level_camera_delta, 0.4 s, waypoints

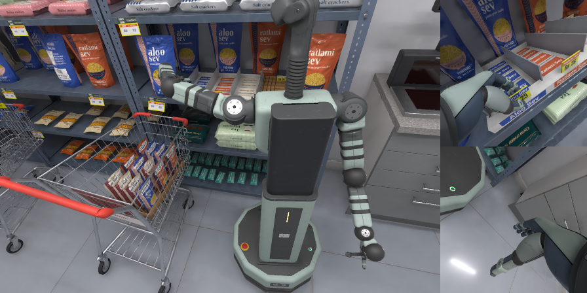R 562 1149 469, 11 97 -20, 37 14 92, 81, tips 13 -10 103, 18 89 104, 3 90 105, -11 90 102. L -212 673 1246, 45 89 -10, -34 7 -94, 14, tips 12 -26 105, 20 -53 106, 5 -53 106, -9 -34 54. Base. Camera 1631, -5 67 74, 100 8 0

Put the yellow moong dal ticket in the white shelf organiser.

R500500500500500500500 L502447503499491498499t500500500i500500500m500500500r500500502
